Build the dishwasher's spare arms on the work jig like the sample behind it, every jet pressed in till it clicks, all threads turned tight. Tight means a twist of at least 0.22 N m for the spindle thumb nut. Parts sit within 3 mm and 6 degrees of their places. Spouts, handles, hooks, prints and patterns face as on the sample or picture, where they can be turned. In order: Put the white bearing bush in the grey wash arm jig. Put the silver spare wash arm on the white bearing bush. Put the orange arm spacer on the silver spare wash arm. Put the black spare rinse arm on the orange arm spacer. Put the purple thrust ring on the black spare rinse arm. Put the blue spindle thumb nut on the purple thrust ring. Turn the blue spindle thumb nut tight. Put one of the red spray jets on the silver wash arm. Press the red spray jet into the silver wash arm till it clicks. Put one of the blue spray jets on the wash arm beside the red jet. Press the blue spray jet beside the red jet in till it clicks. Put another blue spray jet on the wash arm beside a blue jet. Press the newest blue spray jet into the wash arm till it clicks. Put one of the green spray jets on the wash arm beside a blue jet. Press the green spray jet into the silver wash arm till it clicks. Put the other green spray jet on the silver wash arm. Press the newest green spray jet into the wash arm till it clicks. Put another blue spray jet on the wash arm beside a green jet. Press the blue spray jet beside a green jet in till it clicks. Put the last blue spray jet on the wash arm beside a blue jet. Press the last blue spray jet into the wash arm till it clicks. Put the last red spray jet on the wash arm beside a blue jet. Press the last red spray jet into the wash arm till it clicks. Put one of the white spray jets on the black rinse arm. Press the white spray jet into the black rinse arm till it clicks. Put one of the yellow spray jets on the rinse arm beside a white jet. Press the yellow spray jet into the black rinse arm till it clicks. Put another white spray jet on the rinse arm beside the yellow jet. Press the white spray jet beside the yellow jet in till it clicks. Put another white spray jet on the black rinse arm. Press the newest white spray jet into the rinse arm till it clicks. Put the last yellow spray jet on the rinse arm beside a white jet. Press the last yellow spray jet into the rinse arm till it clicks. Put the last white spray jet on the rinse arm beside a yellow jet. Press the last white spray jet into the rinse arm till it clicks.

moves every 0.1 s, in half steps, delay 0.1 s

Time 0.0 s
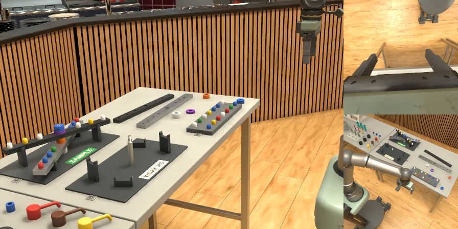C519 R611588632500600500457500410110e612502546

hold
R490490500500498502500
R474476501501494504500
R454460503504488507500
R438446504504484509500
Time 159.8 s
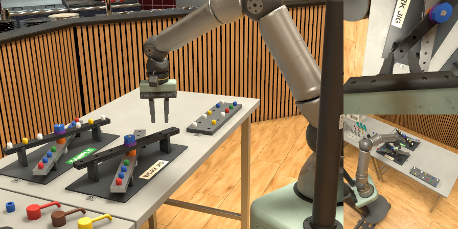C519 R489625600500600500400500504030e556531551

R558514588500508500500
R558514586502506500500
R556514585502506500500
R556514585500506500500
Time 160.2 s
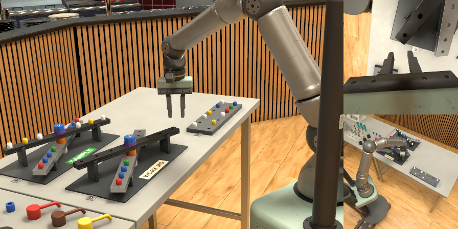C519 R504629622500600500400500510030e558532559

R558514586500506500500
R556514587500506500500
R556512587500506500500
R558514586502506500500
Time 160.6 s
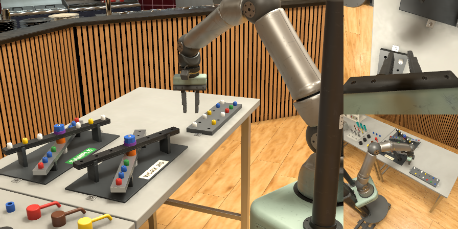C519 R515631639500600499401500514030e559536569

R558514586502506500500
R556514587500506500500
R556514587500508500500
R556512587500508500500
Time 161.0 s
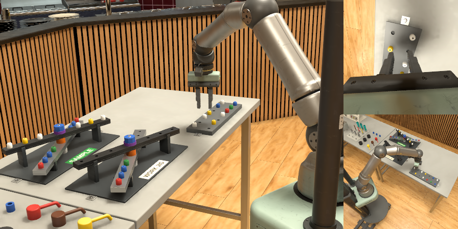C519 R528635658500600500402500519030e560542581

R558512586500506500500
R558514586502506500500
R558514584502506500500
R556514587500506500500
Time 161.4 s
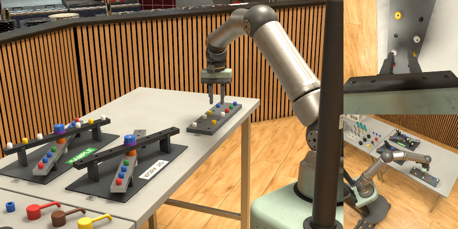C519 R542638680500600500403500524030e564552594

R556514587500506502500
R552516579502506502500
R538522558502504500500
R521526535500502500500
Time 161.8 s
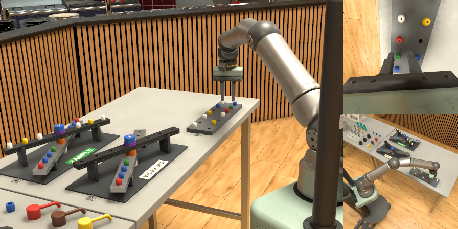C519 R552642695500600500404500528030e569565607

R509518515
hold
hold
hold
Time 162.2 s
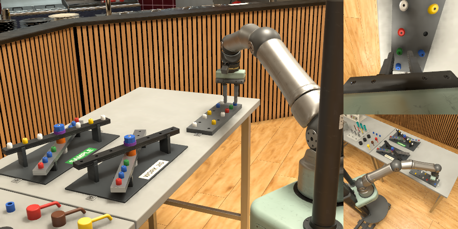C519 R553643696500600500404500528030e569568609

hold
hold
R502510500
R504520499
R504522499
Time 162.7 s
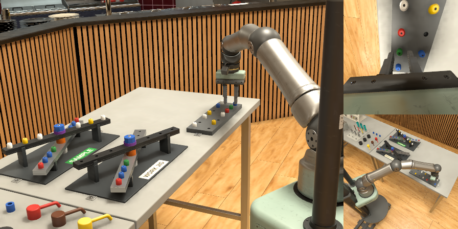C519 R554646696500600500404500528030e569568609

R502518502
R502514500
R500510500
R500506500
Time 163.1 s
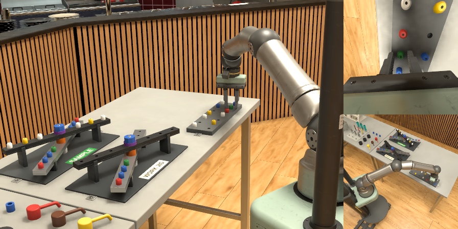C519 R554649696500600500404500528030e569569609

hold
hold
R500500500500502500470
hold
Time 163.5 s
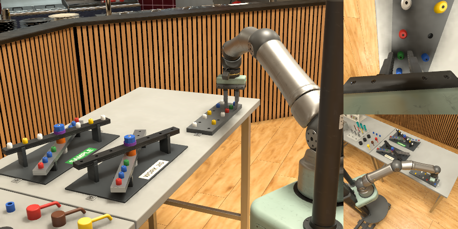C519 R554649696500600500404500529018e569569609

hold
hold
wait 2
R500486500
R498468498
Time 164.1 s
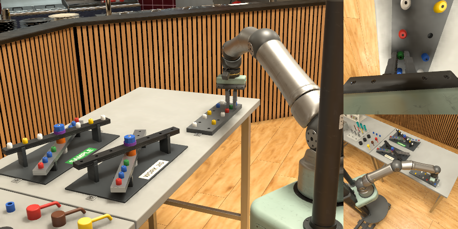C519 R554647696500600500404500529015e569569609

R492452491
R482446479500498498500
R460458455500496498500
R440478434500496500500
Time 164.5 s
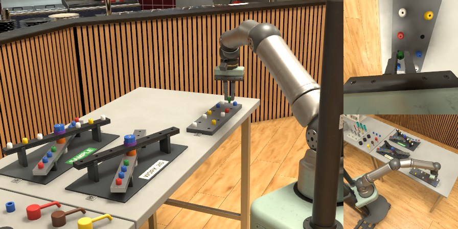C519 R549638691500600500404500527015e567562604

R432492424500496500500
R431498422500496500500
R431498422500496500500
R431498422
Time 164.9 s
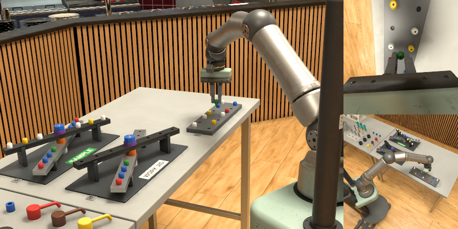C519 R534637673500600501403500524015e561551591

R430498422498496500500
R430498422
R432500424500496500500
R432500424500496500500
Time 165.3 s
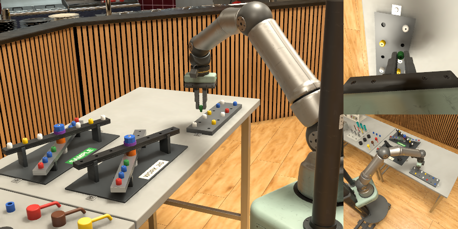C519 R518637656500600500402500522015e556545581

R431498422500496500500
R430498422500496500500
R430498422498496500500
R432498424498496500500
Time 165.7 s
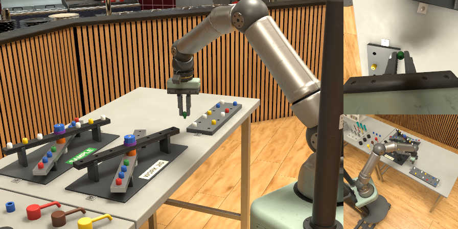C519 R502636639500600500402500519015e551542572

R432498424500496500500
R430500422500496500500
R431500422500496500500
R431498422500496500500
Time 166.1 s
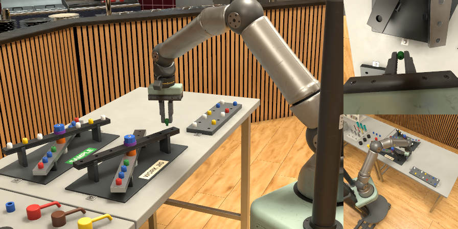C519 R487636622500600500401500516015e546541564

R430498422500496500500
R430498424500496500500e468510463
R432498424498496500500
R437502427498496500500
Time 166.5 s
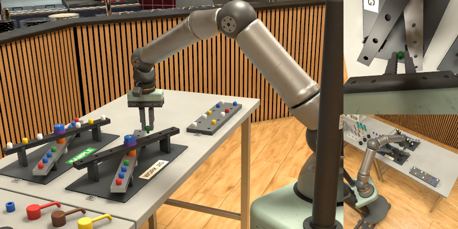C519 R470636602500600500401500513015e540543556

R455514450
R474524471500498502500
R489520488
hold
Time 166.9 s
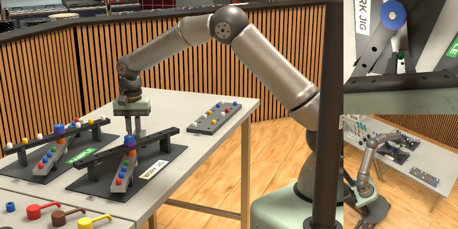C519 R464639596500600500401500511015e536545553

hold
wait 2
R500502502
R500506502
R500508500
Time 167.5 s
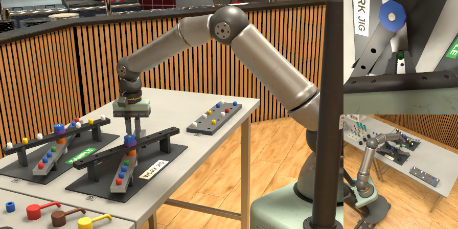C519 R465640597500600500401500511015e536545554

R500510500
R500510500
hold
hold
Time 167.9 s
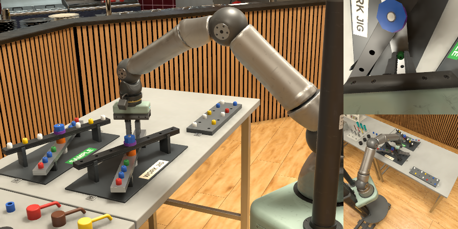C519 R465642597500600500401500511015e535546554

hold
R500504500
R500506500500500498510
hold
hold
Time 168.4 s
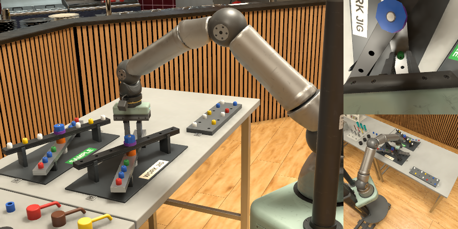C519 R465643597501600500401501511025e535546554

hold
R500498500
R500490500
R500482500
R502482500
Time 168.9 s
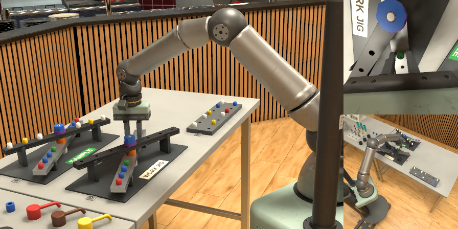C519 R465641597500600500401500511025e535546554

R502486498
hold
hold
R500500500502500500475
